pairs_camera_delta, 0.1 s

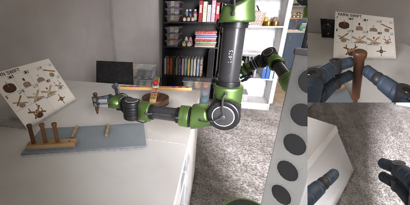R 503 -141 1318, -16 40 90, 97 -10 22, 59, tips 0 -39 145, 12 37 146, -12 37 146. L -259 -14 1001, -91 -8 40, 40 -34 85, 11, tips 0 13 144, 12 -14 146, -12 -14 146. Base. Camera 511, -1 -93 -37

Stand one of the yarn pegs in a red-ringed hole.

R: position x=+0 y=+0 z=+0 rotation rx=+0.0 ry=-0.1 rz=+0.1 grip=+1 thumb thumb_x=+0 thumb_y=+0 thumb_z=+0 index index_x=+0 index_y=+0 index_z=+0 middle middle_x=+0 middle_y=+0 middle_z=+0 | L: position x=+37 y=-41 z=+53 rotation rx=+0.0 ry=+4.9 rz=+1.9 grip=-11 thumb thumb_x=+0 thumb_y=-9 thumb_z=-3 index index_x=+0 index_y=+8 index_z=-3 middle middle_x=+0 middle_y=+8 middle_z=-3 | base forward=+0 left=+0 turn_left=+0.0
